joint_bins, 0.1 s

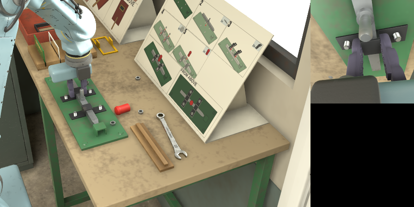R joints -25 19 16 117 -22 52 123, 390 259 945, 1 -1 -100, -100 1 -1, 23. Torso joints 460. Camera 111 -741 1667, 36 72 -60, 90 -43 2

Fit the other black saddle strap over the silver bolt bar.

128 128 128 128 128 128 128 117 128
